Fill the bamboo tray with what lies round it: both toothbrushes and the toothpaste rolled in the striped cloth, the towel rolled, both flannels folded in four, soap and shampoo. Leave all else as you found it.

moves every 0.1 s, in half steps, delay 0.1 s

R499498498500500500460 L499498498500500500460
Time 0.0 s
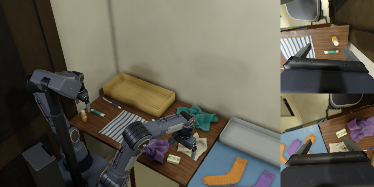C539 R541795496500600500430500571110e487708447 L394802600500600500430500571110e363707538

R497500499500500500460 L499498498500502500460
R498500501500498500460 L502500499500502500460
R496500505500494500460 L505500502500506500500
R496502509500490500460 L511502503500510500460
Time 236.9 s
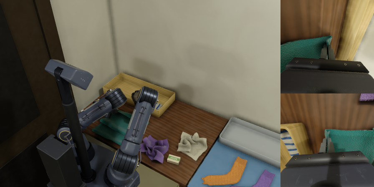C539 R489837602510598514444518419004e498731533 L443838627540570559540429558003e456744548

L497502495507500495507e515526497
L495504493508500494500e521536495
L495502493507500495500e518532495
L494498492504500495497e509514499
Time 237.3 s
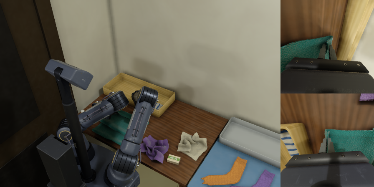C539 R489837602510598514444518419004e498731533 L442838626542567561538426555010e458748547

L493494490502500496495e498496504
L492492488502500499504e491482504
L491490487500500500517e487474502
L490486485498500501500e485472496
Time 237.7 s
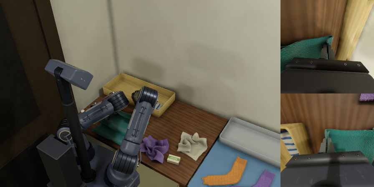C539 R489837602510598514444518419004e498731533 L441838625543565562537424554003e458748547

L487480482497500502500
L486474480495500503500
L485472479495500503500
L485470479493500505500
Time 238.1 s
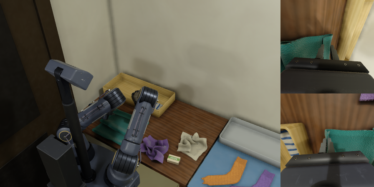C539 R489837602510598514444518419004e498731533 L438833621542568561538426556020e454741545

L487468482493500505530
L490462485493500505500
L491462487493500505500
L493464490493500505500
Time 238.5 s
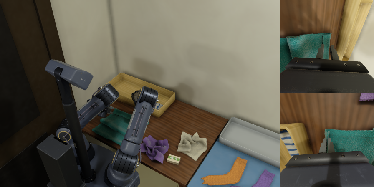C539 R489837602510598514444518419004e498731533 L436826618540572557541430559020e447731540

L495472493495500503500
L498484497
hold
hold
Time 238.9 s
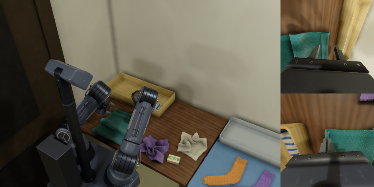C539 R489837602510598514444518419004e498731533 L435822617538574555542433561050e439722536

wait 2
L499498498
L501492502503500501500
L502482506506500501500
L506468513510500500500e484486484
L511456516513500498500e472478481
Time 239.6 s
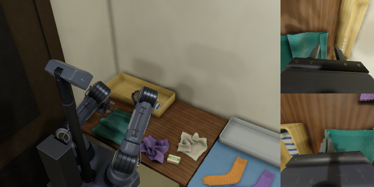C539 R489837602510598514444518419004e498731533 L436820618538573557542432560050e438722535

L514444520515500497500e466474475
L513432523519500496500e457472469
L513420523522498497500e446468464
L510414522521496495500e436466464
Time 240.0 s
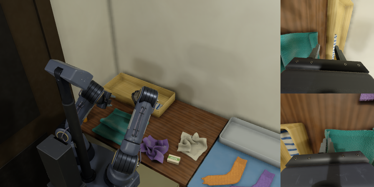C539 R489837602510598514444518419004e498731533 L439808622539565565541424551050e431716529

L508408521521494495500e427466465
L503406518518494495500e417466468
L497408514514492493500e409470473
L491414511512490492500e403472482
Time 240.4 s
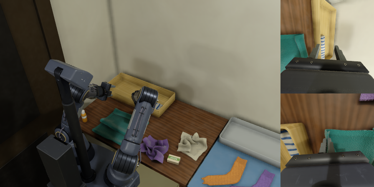C539 R489837602510598514444518419004e498731533 L440789627539554575537417542050e415709522

L487422509507490493500e397476491
L485438503498492494500
L483454500492492496500
L481472496486492497500e398494529
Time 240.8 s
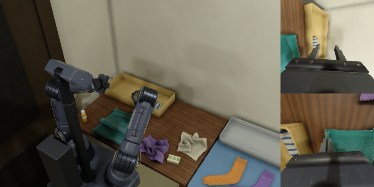C539 R489837602510598514444518419004e498731533 L437774628536551578530414542050e393704520

L485488496480496499500e406500543
L490502500476498497500e410504563
L495512506472500495500
L501522516468500493500e432514596
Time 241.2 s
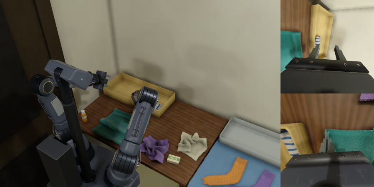C539 R489837602510598514444518419004e498731533 L435773628535562570527421556050e371703529

L508536519465502495500e449520609
L515554519466504500500e467524613
L521566512466506504500e489528610
L525576505465506510500e506530608
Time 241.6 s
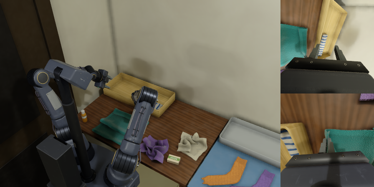C539 R489837602510598514444518419004e498731533 L437782632538576552527437573050e360707551

L530582494466508514500e525532602
L533584487468510517500e538532593
L532586483470510521500e549532585
L528582478474510523500e558530574
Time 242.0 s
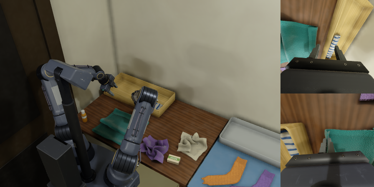C539 R489837602510598514444518419004e498731533 L443800632532590529537460584050e364714572

L523574474480512524500e561526560
L521566474483512524500e561524550
L518562473484510523500e563524542
L515552475488510521500e558522531
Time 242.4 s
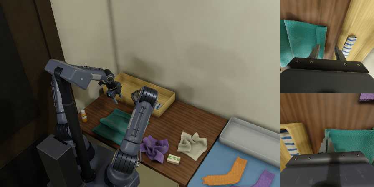C539 R489837602510598514444518419004e498731533 L448815627517598513549480585050e376719585

L510540479490508517500e549518522
L507532483493506515500e540514516
L505522487495506511500e532512512
L502516489498504508500
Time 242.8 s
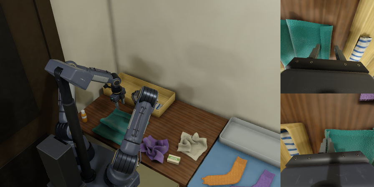C539 R489837602510598514444518419004e498731533 L450824623506600505555493583050e387723590

L501506494
hold
L501498497500500500500
hold
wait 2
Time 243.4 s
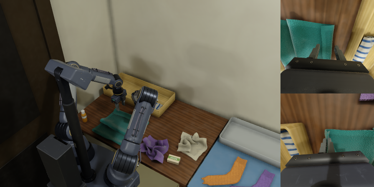C539 R489837602510598514444518419004e498731533 L451826622503600505556495582050e390724591

L499504498498500501510
L499512498
L500524500498500501500
L499534498498500501500
L501540497497500502500
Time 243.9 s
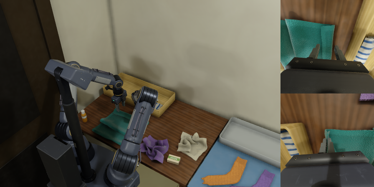C539 R489837602510598514444518419004e498731533 L451828622502600504557496582053e391725592

L501542497497500502500
L499540498497500502500
L499536498
L502526499497502499500
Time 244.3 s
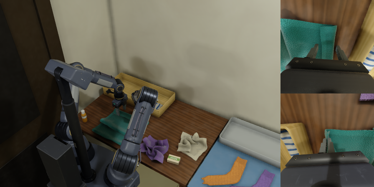C539 R489837602510598514444518419004e498731533 L450837622500600501557499582060e394730596

L501518497
hold
hold
hold
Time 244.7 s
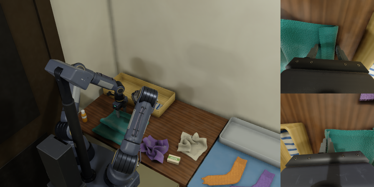C539 R489837602510598514444518419004e498731533 L451841622501600499557500582060e395732598

L501500497500500500492
hold
hold
L500498500
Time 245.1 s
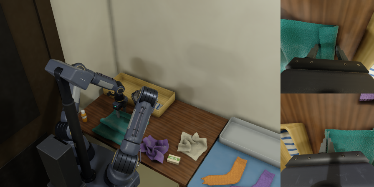C539 R489837602510598514444518419004e498731533 L451842622501600499557500582053e395732598

hold
hold
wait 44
L501498497501500502490
L503498501501500502490
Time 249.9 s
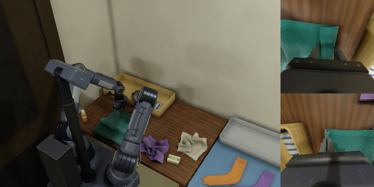C539 R489837602510598514444518419004e498731533 L451841623501600499557500582052e395732598

L502498503500500500490
L502500503500500500490
L502500503500500500490
L504498502500500500490
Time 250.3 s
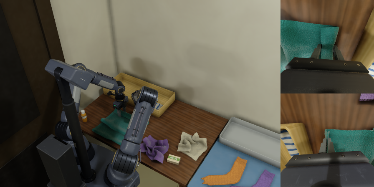C539 R489837602510598514444518419004e498731533 L451842623500600499557500582036e396733598

L502498503500500500490
L503498505502500499490
L505498504502500499490
L504498502500500500490
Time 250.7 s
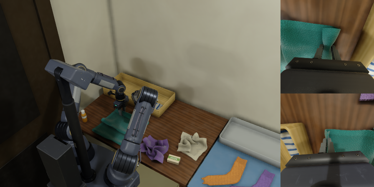C539 R489837602510598514444518419004e498731533 L452841625500600500557500582023e396733599

L504500502500500500490
L502500503500500500490
L502498503500500500493
L502498503500500500493
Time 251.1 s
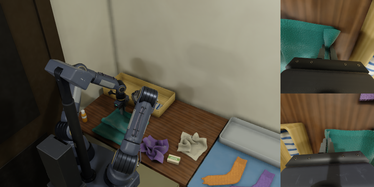C539 R489837602510598514444518419004e498731533 L453841625500600499557500582011e397734599

L504500502500500500495
L503500501500500500495
L502500499500500500495
hold
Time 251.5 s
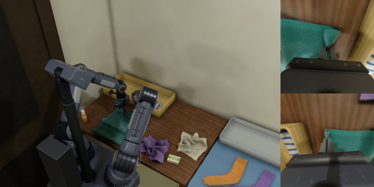C539 R489837602510598514444518419004e498731533 L453841626500600499557501582009e397734599

hold
R499500498500500500516 L499500498500500500521
R499498498 L498500497502500499500
R501498497501498502500
R501496497501498502530 L499498496501500502525
R499492496498500501500 L501490497
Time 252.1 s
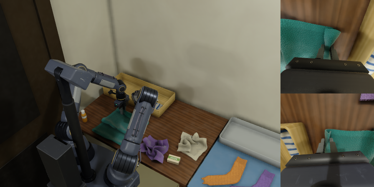C539 R489837602510598515445518419023e498731533 L453841626500600500557500582026e397734599

R495484496497500502500 L499480498
R495476496493500505500 L497470499498500501500
R496474498492500506500 L497466499
R496476498490500507500 L497464499497500502500
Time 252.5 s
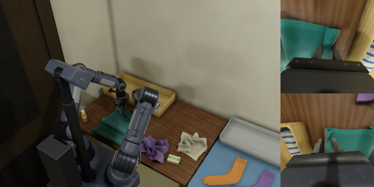C539 R488833602507599511444514418034e499730532 L453837626499600499557501582034e397733598

R494480499488500508500 L497468499497500502500
R488486504485500510500 L495474503495500503500
R481492511482500513500 L489480505493500505500
R479494515482500513500 L487486506493500505500
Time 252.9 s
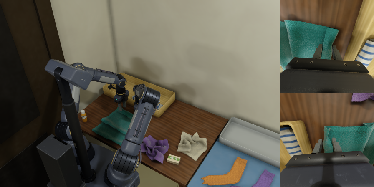C539 R486830603501600502444502417034e500732533 L452831627497600496557505582034e395731597

R481496515485500510500 L489490505495500503500
R488498508492500506500 L494494502
hold
hold
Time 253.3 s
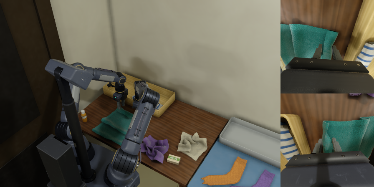C539 R483829605495600493444491418034e500738539 L450830628495600493557508582034e394731597

R500504500500500500494 L502506499498500501494
R499514503498500501500 L503514501
R497526507497500502500 L504526502497500502500
R496532508495500503500 L507532503495500503500
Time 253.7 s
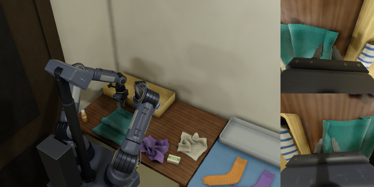C539 R483831606494600492444490418028e500740540 L450832628495600492557510582034e395733598

R496534508495500503500 L508534504493500505500
R496536508495500503500 L507534503495500503500
R496528505495502503500 L506528501497500502500
R497520502 L504520499497500502500
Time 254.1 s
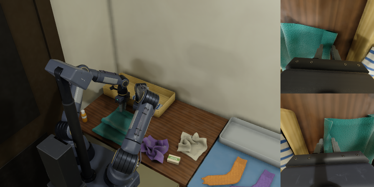C539 R482839608492599488444486418028e499746544 L452839630492599488556514581028e399738602

L502508499
R500502500
hold
R501500497500500500493 L502500499502500499493
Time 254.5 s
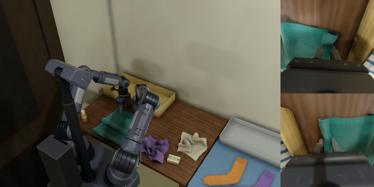C539 R482841609491599487444485419028e499749546 L452841630491599487556516581028e401741603

hold
hold
L499500498500500500504
hold
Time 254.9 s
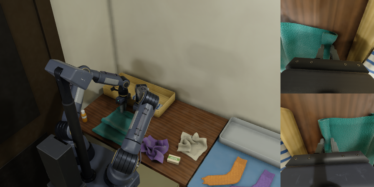C539 R482841609491599487444485419021e499749546 L453841630492599487556515581021e401741603

R499498498
R499498498502500499494 L498498497503500501494
R498496497507500495500 L498496497508500497500
R497496492512500492494 L498496494512500492490
R496496491515500490500 L496496491515500490490
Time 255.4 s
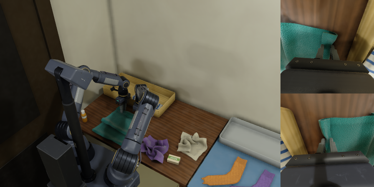C539 R482841609492599489443487419015e499748545 L452841630492599489556513582022e400739603

R496496491516498489497 L496496491516500489490
R494496492518498487500 L496496491518500487494
R496498491518500487497 L494496492518500487494
R497498492516500491500 L495496493516500489500
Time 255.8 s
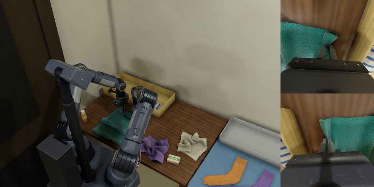C539 R481840607500600501444501417005e497740542 L452840628500600501557499582009e396734599

R498498494512500492500 L497498495512500492500
R499498496510500493500 L499498496508500494500
R501498497508500494500 L499498496507500495500
R501498497
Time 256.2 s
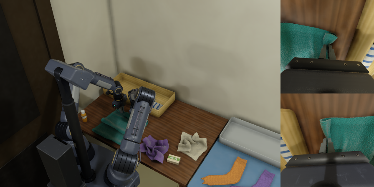C539 R480840606506599510444512418004e494736539 L451840628507599510556488582007e394730596

hold
hold
hold
R501496497503500498500 L499496498503500498500
R501492497505500494500 L499492498505500497500
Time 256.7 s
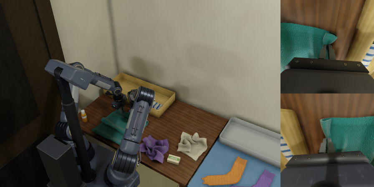C539 R480840606507599512444514418004e494735539 L451840627508599511556486582007e394729595

R499486496509500492500 L498486497510500493500
R498482497513502491500 L497482495513500491500
R498480497516502489500 L498478494516500489500
R498480497518500487500 L498478494516500489500
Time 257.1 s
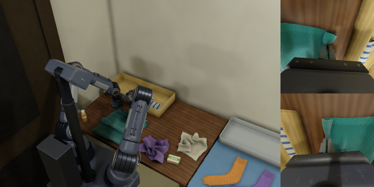C539 R480838606512598517444521420004e491731537 L451838627512598517555479580007e393726592

R498480497518500487500 L497480495519500489500
R498484494518500487500 L497484495519500489500
R498488494519500485500 L498488494520500486500
R497490492519500485500e447480490 L495490493520500486500
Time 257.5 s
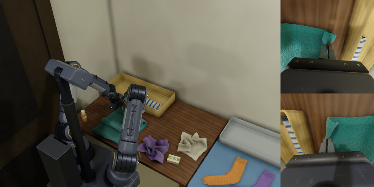C539 R480834606520593529447535423004e483725533 L450834626520593530553464577006e392720585

R495492493516500489500e454486493 L497492495516500489500e536478461
R498496494513500491500 L498494494513500491500
R498498494512500492500 L495498493510500493500
R498496494512500492500 L494498492509500496500e511496488
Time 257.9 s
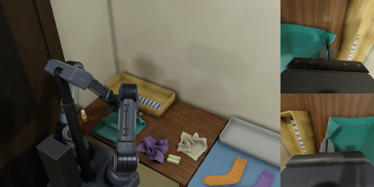C539 R479833605528587540450548428004e473722531 L449833626528587540550451572006e399715577

R497494495512500492500 L494498495510498493500e492500503
R495496493515500490500 L497496492515500490500e460510530
R494496492516500489500 L497492492518500487500e441518545
R494496492514500488500 L497492495516500489500e455516536
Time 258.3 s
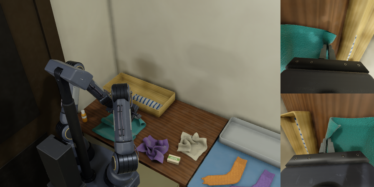C539 R479832604533582547453557432004e462721530 L448833624531583546547444568006e397715578

R498494494512502492500 L499494496510500490500
hold
hold
hold
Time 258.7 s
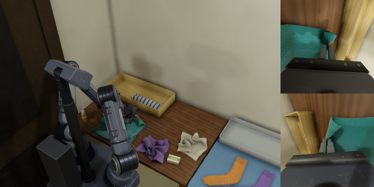C539 R478832603537576553457565437004e449722528 L448832624537577553543436563006e390718583

R501498497 L501498497
hold
hold
R501502497 L499500496499496498500
R499504496 L498502494497492495500
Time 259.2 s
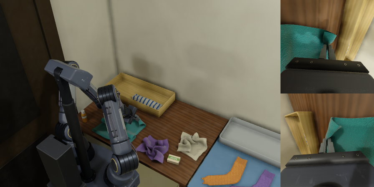C539 R478832603537576553456565437004e449722528 L448832624537577553543436563006e390718583

R498506494 L496506491494488492500
R495508493500498500500 L495508489495484489500
R494510492 L494510487494482487500
R495508489 L494508487491482487500
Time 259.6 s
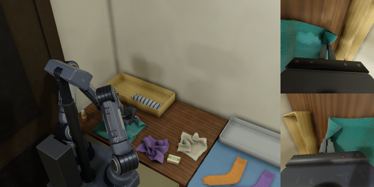C539 R477834602537577553457564437004e447723529 L447833622536576553533436569006e390719585

R495504489 L491504487491482487500
R495502489 L493500486492484488500
R494500487 L493500486492484488500
R493500486 L490500485492482488500
